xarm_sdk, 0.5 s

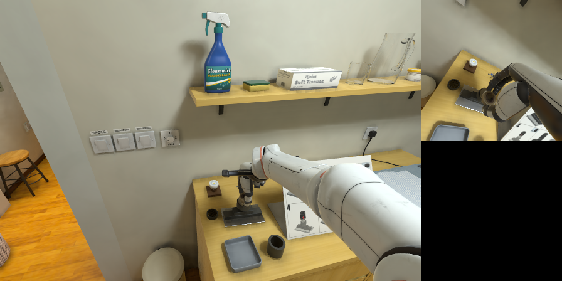R 612 157 1047, 1 0 -100, 98 18 1, 39, tips 21 34 177, 34 94 178, 9 94 178, -14 58 82, -30 58 74. Base. Camera 31 176 1599, 86 18 -48, 20 -98 0
arm.set_servo_cartesian([612.0, 157.3, 1047.0, 179.6, 0.1, 100.4])
arm.set_gripper_position(243)
arm.move_thumb(21.2, 33.8, 176.7)
arm.move_index(33.7, 94.3, 177.8)
arm.move_middle(9.1, 93.9, 178.1)
arm.move_ring(-14.1, 57.7, 81.7)
arm.move_little(-30.3, 58.3, 74.1)
base.move(0.0, 0.0, 0.0)

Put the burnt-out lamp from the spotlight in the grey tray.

arm.set_servo_cartesian([505.4, 151.2, 1003.4, 179.7, 0.0, 92.0])
arm.set_gripper_position(153)
arm.move_thumb(23.1, 52.6, 172.8)
arm.move_index(32.5, 86.1, 175.6)
arm.move_middle(8.3, 85.6, 175.4)
arm.move_ring(-14.2, 59.8, 79.4)
arm.move_little(-29.9, 58.6, 73.1)
base.move(0.1, -0.1, 0.0)
